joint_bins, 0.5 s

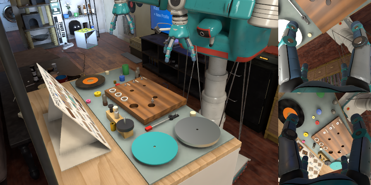R joints 83 75 -57 109 -74 102 145, 416 -307 307, 0 0 -100, 0 100 0, 126, tips 0 -73 123, 72 0 123, 0 72 123, -72 0 123. L joints 95 34 -68 97 -81 95 -7, 415 46 254, 0 0 -100, 0 -100 0, 126, tips 0 73 123, 73 0 123, 0 -73 123, -73 0 123. Torso joints 452. Base. Camera 1122 597 584, -57 -66 -49, -73 68 -6

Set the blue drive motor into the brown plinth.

129 128 129 131 129 128 131 255 128 128 128 128 128 128 128 128 128 128 128 128 128 130 129 131 128 128 130 255 128 128 128 128 128 128 128 128 128 128 128 128 128 193 130 80
